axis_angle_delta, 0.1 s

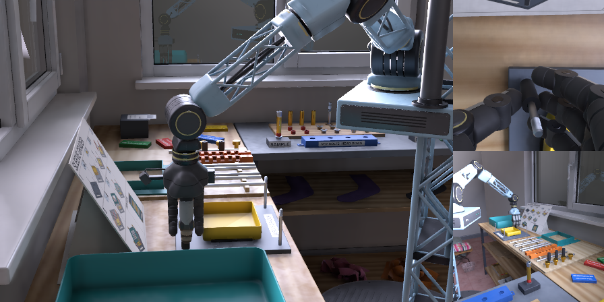R 410 660 59, 6 -10 -99, 47 -88 12, 14, tips 0 -18 176, 30 12 176, 0 19 178, -30 10 176. Base. Camera -197 1828 627, 38 -88 -28, -92 -40 0

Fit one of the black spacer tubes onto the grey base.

position: 0.0 0.0 0.0; gripper: 0.0; thumb: 0.0 0.4 -0.1; index: 0.0 0.0 0.0; middle: 0.0 -0.6 -0.2; ring: 0.0 0.0 0.0
